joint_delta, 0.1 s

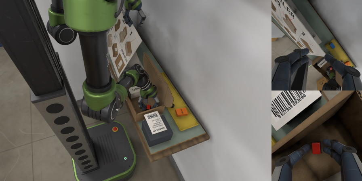R joints -49 -13 84 -48 -76 -90, 309 -104 45, -2 -19 -98, -86 50 -8, 32, tips 0 -26 145, 12 23 147, -12 23 147. L joints 19 -22 143 38 -93 126, 359 238 355, 14 0 -99, 70 -71 10, 39, tips 0 28 145, 12 -28 146, -12 -28 146. Torso joints 841. Base. Camera 16 -600 885, 25 58 -77, 93 -37 2

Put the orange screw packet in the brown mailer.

R500500500500500500504t500499500i500502500m500502500 L500500500500500500501i500499500m500500500 B500500500
